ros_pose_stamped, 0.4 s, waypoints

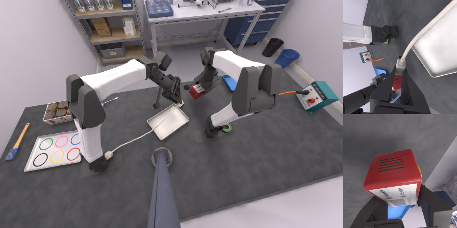R 310 -327 87, 20 -25 -95, 95 30 12, 65. L 214 -150 151, -34 -66 -67, 49 49 -72, 18. Camera -97 -19 628, 47 -14 -87, -28 -96 0
right_pose: {position: {x: 0.3096, y: -0.3271, z: 0.0873}, orientation: {x: 0.589, y: 0.792, z: -0.040, w: 0.156}}
right_gripper: {position: 0.0649}
left_pose: {position: {x: 0.2140, y: -0.1504, z: 0.1511}, orientation: {x: -0.308, y: -0.861, z: 0.402, w: 0.051}}
left_gripper: {position: 0.0176}

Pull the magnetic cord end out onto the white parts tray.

right_pose: {position: {x: 0.3965, y: -0.3166, z: 0.0635}, orientation: {x: 0.645, y: 0.739, z: -0.125, w: 0.149}}
right_gripper: {position: 0.0548}
left_pose: {position: {x: 0.1960, y: -0.1264, z: 0.1222}, orientation: {x: -0.374, y: -0.861, z: 0.343, w: 0.017}}
left_gripper: {position: 0.0160}
